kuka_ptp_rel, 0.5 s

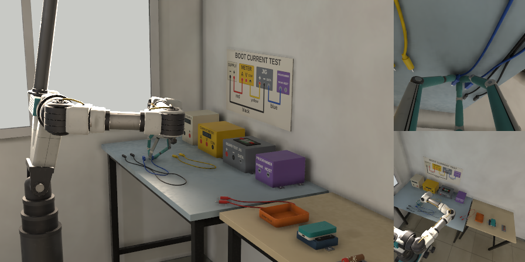R joints 96 21 -89 106 101 -61 -92, 524 179 16, -17 51 -84, -97 6 24, 2, tips 0 -15 197, 3 1 199, -3 2 199. Torso joints 220. Base. Camera -212 -2165 695, 37 90 -22, 93 -38 0

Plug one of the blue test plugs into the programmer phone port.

PTP_REL {A1 2.35, A2 0.44, A3 2.03, A4 0.47, A5 2.61, A6 -2.10, A7 0.61}
GRIP(43.0)
